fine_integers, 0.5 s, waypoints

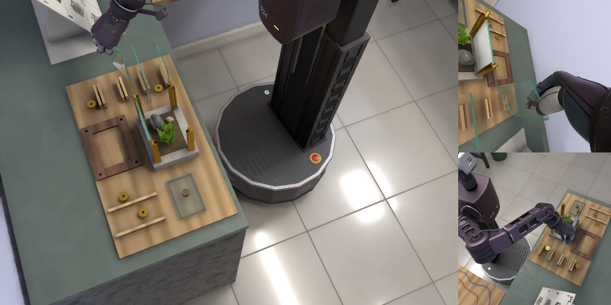R 543 -79 1109, 9 -33 -94, 90 43 -7, 0, tips 13 34 104, 18 47 106, 3 44 105, -10 41 103, -23 42 92. Base. Camera 690 669 2066, -23 -34 -91, -85 52 2
54266,-7904,110947,15204,24304,-3490,0,1339,3403,10430,1823,4665,10556,343,4428,10481,-1050,4060,10259,-2312,4245,9193,0,0,0

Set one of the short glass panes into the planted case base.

52735,6571,120861,7345,27243,-2309,0,1341,4348,10134,1735,4153,10384,379,4193,10408,-1010,3969,10173,-2305,4241,9194,0,0,0
